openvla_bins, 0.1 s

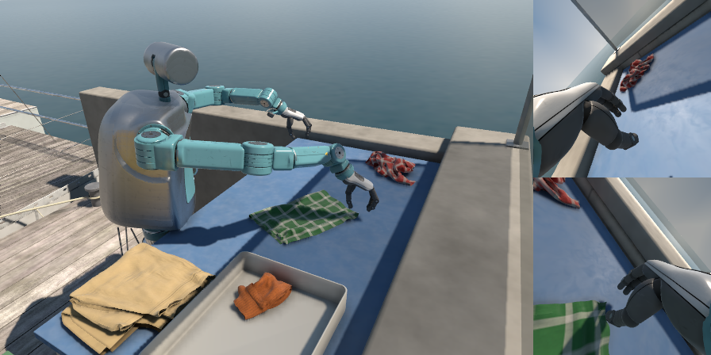R 325 98 1320, 3 89 46, 99 5 -16, 46, tips 15 16 124, 21 78 126, 4 77 125. L 152 -194 1720, 23 87 44, -97 21 10, 47, tips 15 -16 124, 21 -78 125, 4 -78 125. Base. Camera 752, -3 -89 -46

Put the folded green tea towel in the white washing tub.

127 127 125 128 125 125 123 128 128 128 128 128 128 128 128 128 126 131 122 128 126 128 118 128 130 128 128 127 128 128 128 128 128 128 128
